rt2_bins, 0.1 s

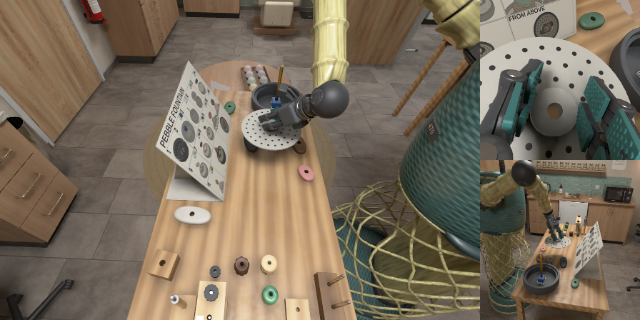R 585 -62 983, 61 -36 -71, -51 -86 0, 45. Base. Camera 504 504 1458, 20 -60 -78, -95 -33 1

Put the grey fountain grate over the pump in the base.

0 130 107 138 128 129 122 174 128 128 128
